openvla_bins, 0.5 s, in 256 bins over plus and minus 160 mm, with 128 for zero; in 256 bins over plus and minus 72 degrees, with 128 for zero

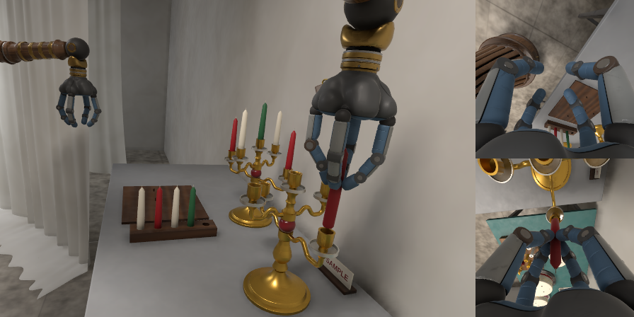R 176 33 514, -11 96 24, 85 22 -48, 12, tips 0 -15 179, 16 0 178, 0 17 179, -16 0 179. L -649 -151 1191, -11 97 24, -5 -24 97, 59, tips 0 40 179, 39 0 179, 0 -39 179, -39 0 179. Camera 468, 11 -97 -24

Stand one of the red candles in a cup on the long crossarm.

125 149 134 127 128 128 1 128 128 128 128 128 128 128 128 128 128 128 128 128 128 128 128 128 128 77 128 128 128 128 128 128 128 128 128 128 128 128
